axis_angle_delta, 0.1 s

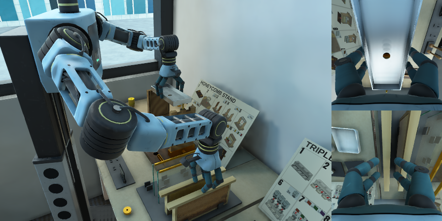R 446 -336 160, 0 0 -100, -32 95 0, 30, tips 19 -23 132, 19 24 131, -19 23 131, -19 -24 131. L 405 105 283, 2 -5 -100, -95 -31 0, 84, tips 19 49 131, 19 -50 132, -19 -50 132, -19 50 132. Base. Camera 243 -854 717, 13 87 -48, 99 -15 0

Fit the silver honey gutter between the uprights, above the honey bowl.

right position: 0.0 0.0 0.0; rotation: -0.99 -0.14 0.02 0.1; gripper: 3.1; index: 0.0 0.1 0.0; middle: 0.0 0.0 0.0
left position: 0.0 0.2 -0.7; rotation: 0.74 -0.01 -0.67 0.6; gripper: 6.9; thumb: 0.0 -2.1 0.0; index: 0.0 3.4 -0.2; middle: 0.0 3.4 -0.2; ring: 0.0 -3.3 -0.2
base: 0.0 0.0 0.0
